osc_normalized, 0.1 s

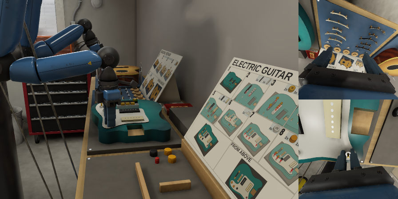R 291 -233 940, 0 1 -100, 15 -99 -1, 16. L 352 286 1056, 37 0 -93, 0 100 0, 94. Base. Camera 151 -1036 1260, 32 90 -28, 94 -33 1

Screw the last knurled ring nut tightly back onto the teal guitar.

[0.000, 0.000, 0.000, 0.000, 0.000, 0.000, 0.42, 0.000, 0.000, 0.000, 0.000, 0.000, 0.000, -1.00, 0.000, 0.000, 0.000]
